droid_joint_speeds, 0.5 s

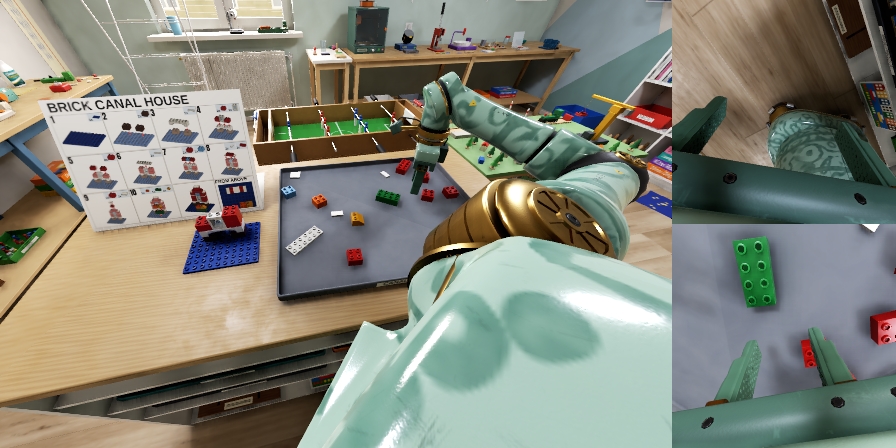R joints 124 121 -98 109 -140 126 -70, 257 -607 868, 1 2 -100, 24 -97 -2, 49. L joints 30 44 -40 121 86 -123 92, 396 239 666, 0 0 -100, 0 -100 0, 110. Torso joints 196. Base. Head -58 46. Camera 175 -68 1229, 37 -59 -72, -85 -53 0

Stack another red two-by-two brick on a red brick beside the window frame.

[-0.03, 0.12, -0.05, -0.19, 0.04, -0.20, -0.14, 0.55, 0.00, 0.00, 0.00, 0.00, 0.00, 0.00, 0.00, 0.00, 0.000, 0.000, 0.000, 0.000, 0.00, 0.00]
